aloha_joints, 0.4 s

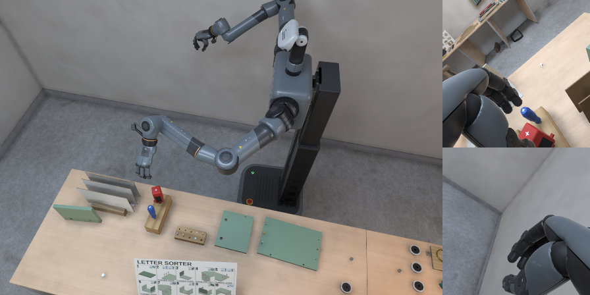R joints 19 108 -39 123 46 -40 76, 550 -421 339, 13 -3 -99, 96 -26 14, 18, tips 17 30 124, 25 64 125, 6 64 125, -13 40 67. L joints 55 61 -49 84 44 -106 107, 640 429 348, 0 0 -100, -13 -99 0, 50, tips 17 -13 124, 27 -80 125, 6 -80 125, -16 -80 121. Torso joints 755. Base. Camera 195 1133 1638, 8 -56 -83, -99 -15 0
[0.962, 1.072, -0.860, 1.471, 0.766, -1.844, 1.870, 0.52, 0.017, -0.013, 0.124, 0.027, -0.080, 0.125, 0.006, -0.080, 0.125, -0.016, -0.080, 0.121, 0.333, 1.887, -0.677, 2.153, 0.807, -0.693, 1.327, 0.19, 0.017, 0.030, 0.124, 0.025, 0.064, 0.125, 0.006, 0.064, 0.125, -0.013, 0.040, 0.067, 0.755, 0.000, 0.000, 0.000]

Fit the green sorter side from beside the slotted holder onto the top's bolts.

[0.965, 1.067, -0.863, 1.462, 0.766, -1.841, 1.867, 0.53, 0.017, -0.013, 0.124, 0.026, -0.080, 0.125, 0.006, -0.080, 0.124, -0.016, -0.080, 0.121, 0.337, 1.877, -0.676, 2.148, 0.810, -0.701, 1.317, 0.18, 0.017, 0.030, 0.123, 0.025, 0.064, 0.125, 0.006, 0.064, 0.125, -0.013, 0.041, 0.067, 0.755, 0.059, 0.001, 0.018]
